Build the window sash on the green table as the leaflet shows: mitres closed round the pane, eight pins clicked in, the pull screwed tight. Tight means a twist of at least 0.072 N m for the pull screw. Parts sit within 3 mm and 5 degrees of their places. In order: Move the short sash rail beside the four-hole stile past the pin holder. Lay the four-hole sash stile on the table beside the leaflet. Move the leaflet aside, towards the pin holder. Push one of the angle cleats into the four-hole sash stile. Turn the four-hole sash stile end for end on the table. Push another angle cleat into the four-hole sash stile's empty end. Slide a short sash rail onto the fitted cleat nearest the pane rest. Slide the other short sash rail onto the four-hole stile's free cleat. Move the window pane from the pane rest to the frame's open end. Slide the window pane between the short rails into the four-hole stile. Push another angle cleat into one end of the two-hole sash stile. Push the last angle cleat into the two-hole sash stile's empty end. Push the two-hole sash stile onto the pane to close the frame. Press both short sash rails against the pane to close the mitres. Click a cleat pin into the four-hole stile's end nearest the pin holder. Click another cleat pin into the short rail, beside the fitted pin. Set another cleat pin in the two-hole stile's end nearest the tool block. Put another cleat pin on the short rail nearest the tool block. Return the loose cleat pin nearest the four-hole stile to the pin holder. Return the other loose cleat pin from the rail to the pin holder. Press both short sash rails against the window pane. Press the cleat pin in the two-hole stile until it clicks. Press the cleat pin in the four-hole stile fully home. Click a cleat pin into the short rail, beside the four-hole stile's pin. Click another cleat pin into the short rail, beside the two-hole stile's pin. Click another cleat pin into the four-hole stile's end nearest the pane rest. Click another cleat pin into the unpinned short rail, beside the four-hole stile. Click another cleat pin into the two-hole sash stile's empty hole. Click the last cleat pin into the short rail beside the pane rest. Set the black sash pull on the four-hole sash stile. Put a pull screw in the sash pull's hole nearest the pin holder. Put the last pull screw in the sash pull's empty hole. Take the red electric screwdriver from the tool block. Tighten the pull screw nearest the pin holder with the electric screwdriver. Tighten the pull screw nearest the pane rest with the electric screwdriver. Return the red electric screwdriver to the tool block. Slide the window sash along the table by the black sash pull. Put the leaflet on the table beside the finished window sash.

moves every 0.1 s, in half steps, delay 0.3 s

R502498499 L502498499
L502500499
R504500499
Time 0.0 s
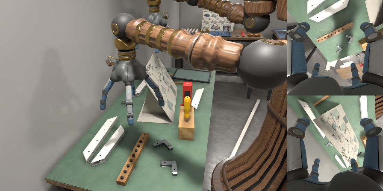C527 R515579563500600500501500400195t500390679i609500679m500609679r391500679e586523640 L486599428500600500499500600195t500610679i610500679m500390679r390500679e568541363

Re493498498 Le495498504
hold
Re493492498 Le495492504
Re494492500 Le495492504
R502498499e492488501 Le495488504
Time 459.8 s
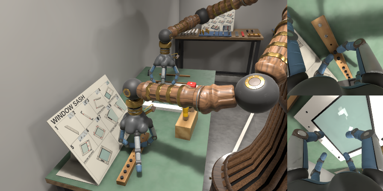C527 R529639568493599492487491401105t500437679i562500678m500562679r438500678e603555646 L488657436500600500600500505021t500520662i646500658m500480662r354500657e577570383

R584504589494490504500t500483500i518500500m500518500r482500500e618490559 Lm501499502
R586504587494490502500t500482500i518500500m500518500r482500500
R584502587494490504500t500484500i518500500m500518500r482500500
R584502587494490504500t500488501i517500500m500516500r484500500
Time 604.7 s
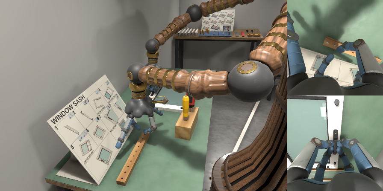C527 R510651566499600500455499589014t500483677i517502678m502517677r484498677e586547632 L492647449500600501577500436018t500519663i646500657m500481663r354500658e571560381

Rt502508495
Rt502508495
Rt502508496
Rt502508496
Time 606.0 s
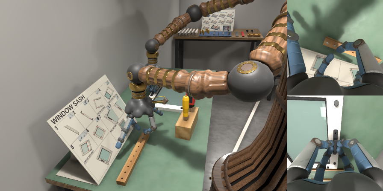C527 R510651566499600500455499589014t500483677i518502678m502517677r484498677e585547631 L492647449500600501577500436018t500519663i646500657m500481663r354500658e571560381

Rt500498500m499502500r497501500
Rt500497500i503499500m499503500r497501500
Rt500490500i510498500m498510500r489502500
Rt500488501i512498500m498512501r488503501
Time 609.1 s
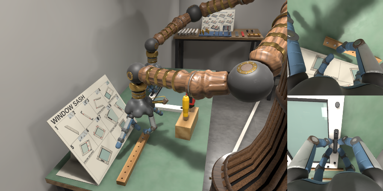C527 R510650565501600500454501589032t500474679i526500679m500526678r474500678e585548631 L492647449500600501577500436018t500519663i646500657m500481663r354500658e571560381

Rt500505500i495500500m500496500r505500500
Rt500506500i495500500m500495500
Rt500506500i495500500m500495500r505500500
Rt500506500i495500500m500495500r505500500
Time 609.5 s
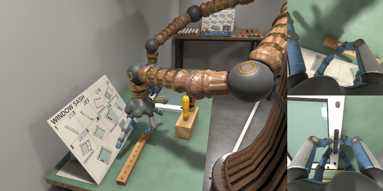C527 R510651565500600500454501589031t500475679i525500679m500526679r474500679e586548631 L492647449500600501577500436018t500519663i646500657m500481663r354500658e571560381

Rt500501500i499500500m500495500r505500500
R502500502m500499500r503500500
Rt500505497i493499496m500495497r504501497
Rt500507497i491499496m499494496r505501496
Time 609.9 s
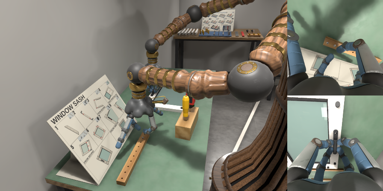C527 R510651565500600500454501589020t500481680i521501680m500521679r479500679e586548631 L492647449500600501577500436018t500519663i646500657m500481663r354500658e571560381

hold
Rt500505498
Ri494498497
hold
hold
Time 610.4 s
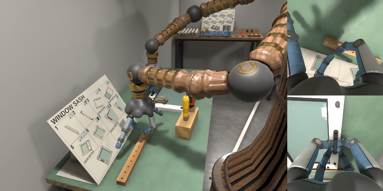C527 R510651565500600500454501589017t500482679i520501679m501519678r481499678e586548631 L492647449500600501577500436018t500519663i646500657m500481663r354500658e571560381

R502498502
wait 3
Ri494497497r504502498
R500498502500498500500e494494492
hold
R500498502500498500500
hold
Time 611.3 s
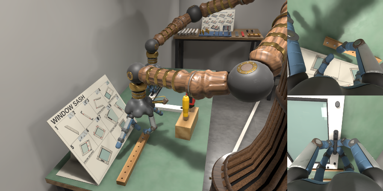C527 R510651566500600499454501589017t500482679i520501679m501519678r481499678e586548631 L492647449500600501577500436018t500519663i646500657m500481663r354500658e571560381

hold
Ri494496497
hold
hold
Rt500502499i497498499m499497499r502501500
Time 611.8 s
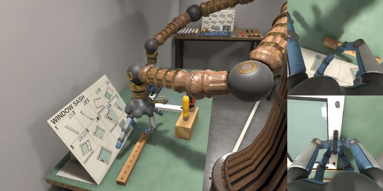C527 R510651566501600499453501588017t500482679i520501679m501519678r481499678e585547631 L492647449500600501577500436018t500519663i646500657m500481663r354500658e571559381

Rt500501500i500501500m500500501r500500501
Rt500499500i501500500m500501500r499500500
Rt500498499i502500499m500502499r498500499
Rt500497499i502499499m500502499r497500499
Rt500497500i503499500m500503500r497501500
hold
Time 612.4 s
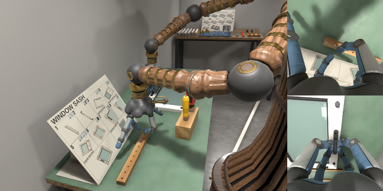C527 R510651566501600500453501588019t500482680i521502679m501520679r480499679e585547631 L492647449500600501577500436018t500519663i646500657m500481663r354500658e571559381

Rt500497500i501499500m499500500
Rt500498500i500499500m499500500r500500501
hold
hold
hold
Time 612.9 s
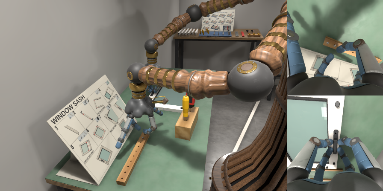C527 R510651566501600500453501588026t500477679i524501679m500523679r477500678e585547631 L492647449500600501577500436018t500519663i646500657m500481663r354500658e571559381

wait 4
Rt500505500i495500500m500496500r506500500
hold
Rt500505500i495500500m500495500r506500499
Rt500501499i498499499m500499499r503500498
Rt500504498i494499497m500494497r507501496
Rt500504497i493499496r507501496
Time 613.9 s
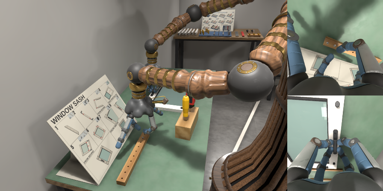C527 R510651566501600500453501588021t500480679i521501679m500521679r480500680e585547631 L492647449500600501577500436018t500519663i646500657m500481663r354500658e571559381

Rm499494497
hold
hold
hold
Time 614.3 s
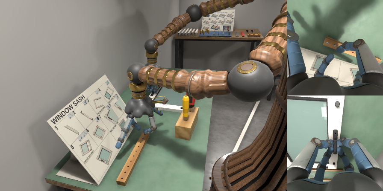C527 R510651566501600500453501588019t500481678i520500679m501520679r482499679e585547631 L492647449500600501577500436018t500519663i646500657m500481663r354500658e571559381

hold
R504498502
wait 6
R504498502500502500500
R504498504500504500500m498495497r505502498
R502498504500506500500
R502498504500506500500
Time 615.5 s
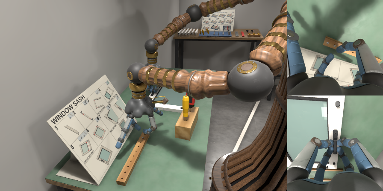C527 R510651566501600500453501588019t500481678i520501679m501520678r482499679e585547631 L492647449500600501577500436018t500519663i646500657m500481663r354500658e571559381

hold
hold
hold
hold
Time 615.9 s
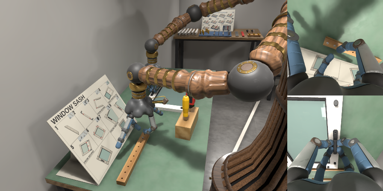C527 R510651566501600500456501590019t500481678i520501679m500520678r481499679e585547631 L492647449500600501577500436018t500519663i646500657m500481663r354500658e571559381

hold
R502498500
hold
hold
R502500500
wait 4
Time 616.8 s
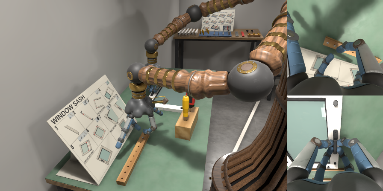C527 R510651566501600500456501590019t500481678i520501679m500520678r481499679e585548631 L492647449500600501577500436018t500519663i646500657m500481663r354500658e571559381

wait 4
Rt500501500i497499499m499497499r503501499
Rt500501500i499500500m500499500r501500500
Rt500499500i501500500m500501500r499500500
Rt500498500i502500500m500502500r498500500
R502498502t500497499i502500499m500502499r497500499
Rt500497500i503500500m500503500r497500500
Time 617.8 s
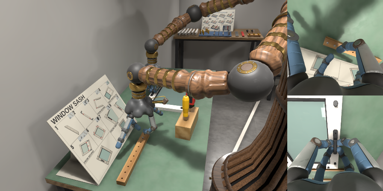C527 R510651566501600500456501590020t500481679i520501679m501520678r481499679e585548631 L492647449500600501577500436018t500519663i646500657m500481663r354500658e571559381

Rt500498500
Rt500498500i502499500m499501500r496501500
Rm499501500r497501500
Rt500499500
hold
Rm500501501
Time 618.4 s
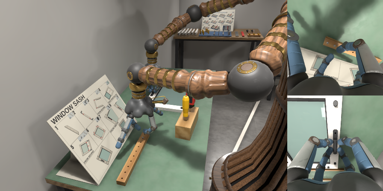C527 R510651566501600500456501590027t500476678i524501679m500523678r476499679e585548631 L492647449500600501577500436018t500519663i646500657m500481663r354500658e571559381

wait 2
R504486502t500494501i506500501m500506500r494500500 L502512502
R504470502t500488501i512500501m500511500r489500500 L502524502498500500500
R502456502t500484500i517500500m500516500r484500500 L502518502
R506448506500496500500t500483500i518500500m500518500r482500500e497474510
R527456522498478502500t500482500i519500500m500519500r481500500e516472537 Le494494502
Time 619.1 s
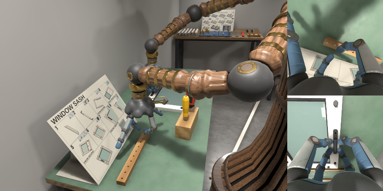C527 R510650566501600500456501590032t500474679i525500679m500526679r474500679e585547631 L492648449500600501577500436018t500519663i646500657m500481663r354500658e571560382

R553472543496456506500t500482500i519500500m500519500r481500500e542478561
R574490563495438508500t500482500i519500500m500519500r481500500e567482580
R585500575495428508500t500483500i518500500m500519500r481500500e582484585
R591506576497424510500t500483500i518500500m500518500r482500500e589480583
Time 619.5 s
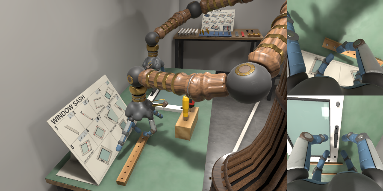C527 R512640568500600499450500586073t500453679i546500679m500546679r454500679e587541637 L492651449500600500577500436018t500519663i646500657m500481663r354500658e570561382

R591506574497422510500t500483500i518500500m500518500r482500500e593476576
R589504575499422510500t500485500i517500500m500516500r484500500e597472570
R591506576501424512500e598470562
R591506576501424514500e600462556
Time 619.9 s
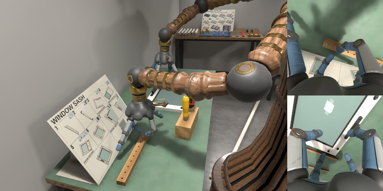C527 R530640583493600495413497549118t500431679i568500679m500569679r432500679e606537656 L492650450500600500577500436018t500519663i646500657m500481663r354500658e570560382

R591506574503424516500e597454548
R591504574505426516500e595448540
R591504574505426516500e592442532
R587504573505426518500
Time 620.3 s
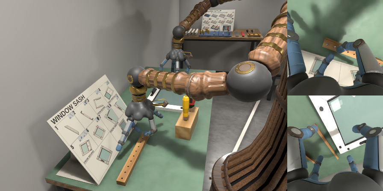C527 R549641599487599489401486491148t500416679i584500679m500584679r416500679e629529671 L492650450500600500577500436018t500519663i646500657m500481663r354500658e570560382

R585504571507428518500
R584504569507432518500e569436510
R582504565507434520500e558430504
R574504561509440519500e556450500
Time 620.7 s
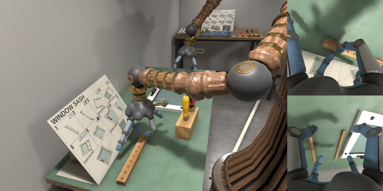C527 R569642615481597484425476438149t500416679i585500679m500584679r416500679e651516679 L492650450500600500577500436018t500519663i646500657m500481663r354500658e570560382

R566502554509446515500e560470500
R551502543507458512500e548484499
R536502530505470510500e542496499
R521500515504484506500e524506498
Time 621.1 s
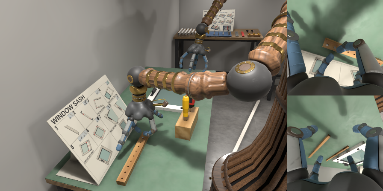C527 R586643630476595480469473409149t500416679i585500679m500584679r416500679e668503681 L492650450500600500577500436018t500519663i646500657m500481663r354500658e570561382

R510498503502494502500e508504499
hold
hold
hold
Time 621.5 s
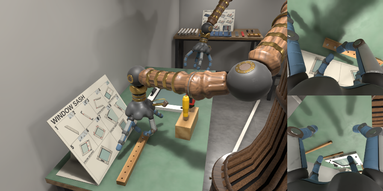C527 R594644637474594478494475403149t500416679i585500679m500584679r416500679e678501680 L492650450500600500577500436018t500519663i646500657m500481663r354500658e570560383

hold
R502500498
R502500496
hold
hold
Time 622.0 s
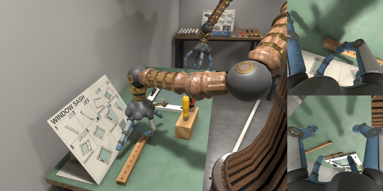C527 R595644637474594477495475403149t500416679i585500679m500584679r416500679e679501680 L492650450500600500577500436018t500519663i646500657m500481663r354500658e570560382

L504514500
L504526500502500502500
L502528500
L502522498
